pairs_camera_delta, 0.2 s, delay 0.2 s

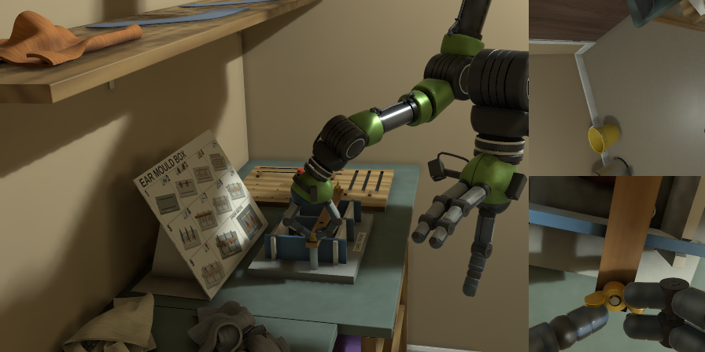R 108 136 1455, 6 95 31, 100 -6 0, 9, tips 0 -14 128, 12 13 130, -12 11 129. L 229 104 812, -48 84 -25, 53 51 68, 126, tips 0 75 145, 12 -74 147, -12 -74 147. Base. Camera 690, -5 -95 -31

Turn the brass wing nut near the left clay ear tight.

R: position x=-2 y=-1 z=+1 rotation rx=+1.4 ry=+20.0 rz=+6.7 grip=+1 thumb thumb_x=+0 thumb_y=+1 thumb_z=+0 index index_x=+0 index_y=+1 index_z=+0 middle middle_x=+0 middle_y=+1 middle_z=+0 | L: position x=+0 y=+0 z=+0 | base forward=+0 left=+0 turn_left=+0.0
